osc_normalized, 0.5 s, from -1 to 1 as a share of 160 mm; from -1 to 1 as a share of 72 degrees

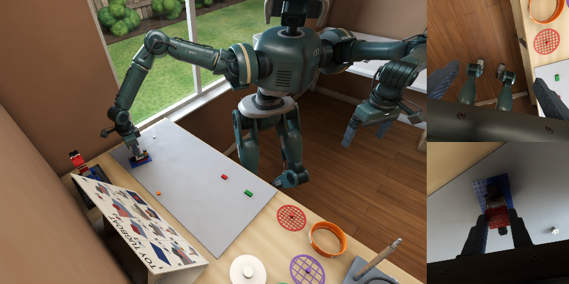R 44 -696 81, -9 5 -99, -97 -22 7, 31. L 475 21 310, 0 0 -100, 0 -100 0, 110. Base. Camera 851 -540 797, -71 18 -68, 28 96 -4

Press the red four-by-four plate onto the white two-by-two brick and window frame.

[-0.004, 0.006, -0.059, 0.000, 0.000, 0.007, 0.98, 0.000, 0.000, 0.000, 0.000, 0.000, 0.000, -1.00, 0.000, 0.000, 0.000]
